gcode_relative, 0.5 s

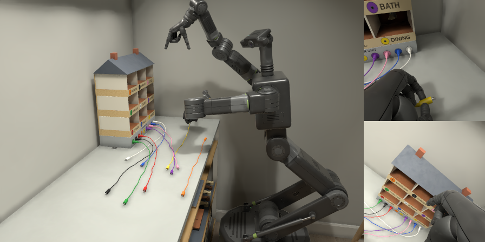R 497 83 498, 0 0 -100, 100 0 0, 72, tips 15 -12 123, 15 106 124, 6 44 74, -10 40 66, -21 39 60. L 463 -139 40, 1 -53 -85, -100 -2 1, 0, tips 18 -36 106, 19 -56 108, 7 -44 67, -10 -40 59, -21 -40 54. Base. Camera 156 1629 602, 19 -94 -30, -98 -20 -1

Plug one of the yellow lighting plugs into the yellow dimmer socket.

T2 G91 G1 X69.1 Y63.7 Z51.4 A0.6 B2.1 C28.0 S0.5
T2 M100 (thumb) -0.1 2.8 3.0
T2 M100 (index) -1.0 -2.7 3.1
T2 M100 (middle) 0.0 -1.1 -2.8
T2 M100 (ring) -0.9 -1.6 -3.1
T2 M100 (little) -0.5 -1.2 -2.5
